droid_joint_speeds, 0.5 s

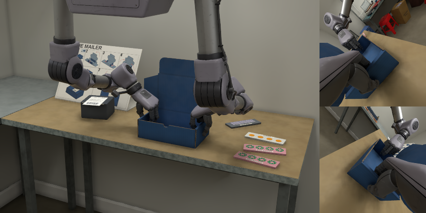R joints -7 8 80 -130 69 69, 354 -124 838, 21 3 -98, -2 100 3, 6, tips 15 36 124, 21 56 124, 5 57 123, -12 43 55, -28 40 51. L joints -4 4 77 -134 73 65, 357 99 835, 19 -5 -98, 13 99 -2, 5, tips 16 -31 124, 21 -52 124, 5 -49 123, -12 -43 54, -28 -40 51. Torso joints 628. Base. Camera -983 -604 1415, 85 42 -32, 44 -90 1

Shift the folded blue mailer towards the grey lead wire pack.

[0.00, 0.00, 0.01, 0.00, 0.00, 0.00, 1.00, 0.000, 0.000, 0.000, 0.000, 0.000, 0.000, 0.000, -0.002, 0.001, 0.000, 0.000, 0.000, 0.000, 0.000, 0.000, 0.01, 0.00, -0.02, 0.01, 0.00, -0.01, 1.00, 0.000, 0.000, 0.002, 0.000, 0.000, 0.000, 0.000, -0.002, 0.002, 0.000, 0.000, 0.000, 0.000, 0.000, 0.000, -0.001, 0.000, 0.000, 0.000]
